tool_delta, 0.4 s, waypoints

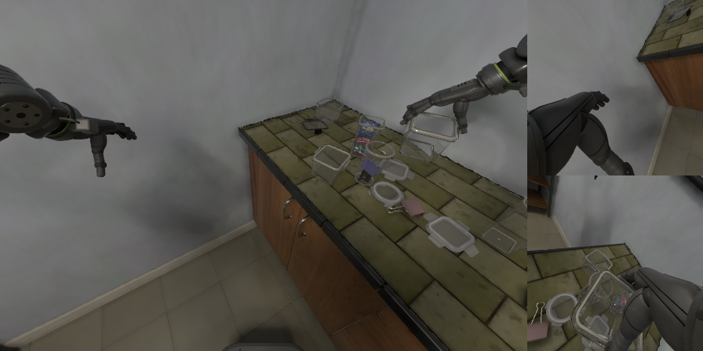R 418 260 427, 5 100 -5, -81 7 59, 81, tips 0 -21 96, 18 101 98, 2 96 101, -12 92 99, -26 103 73. L -333 287 351, 0 100 0, 1 0 -100, 81, tips 12 28 93, 18 -106 93, 3 -107 94, -11 -107 91, -25 -101 75. Base. Head 0 45. Camera 481, 0 71 71, 100 0 0

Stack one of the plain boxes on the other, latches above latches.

R532602485499500509500t499524508i500496502m500486502r501488503l501501500 L499500500500500500500t501501499m500500500r500500500l499498497 B500500500
